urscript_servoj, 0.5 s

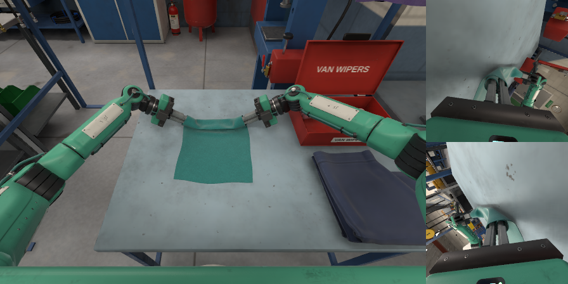R joints 67 38 -82 71 -45 56 -158, 688 -116 33, -1 85 -52, -25 -51 -82, 6. L joints 50 30 -49 71 -73 69 -147, 693 105 33, 1 -85 -52, 26 -50 82, 6. Torso joints 609. Base. Head 0 50. Camera 133 0 575, 64 0 -77, 0 -100 0
servoj([1.1757, 0.6557, -1.4360, 1.2406, -0.7925, 0.9707, -2.7515]) # right
rq_move(242) # right
servoj([0.8797, 0.5251, -0.8608, 1.2370, -1.2807, 1.1982, -2.5618]) # left
rq_move(242) # left
set_torso([0.609])
set_base([0.000, 0.000, 0.0000])
set_head([-0.0014, 0.8742])

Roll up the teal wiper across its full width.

servoj([1.1815, 0.6770, -1.4280, 1.2487, -0.7896, 0.9889, -2.7508]) # right
rq_move(237) # right
servoj([0.8847, 0.5446, -0.8519, 1.2454, -1.2695, 1.2144, -2.5605]) # left
rq_move(237) # left
set_base([0.000, 0.000, -0.0002])
set_head([-0.0014, 0.8731])
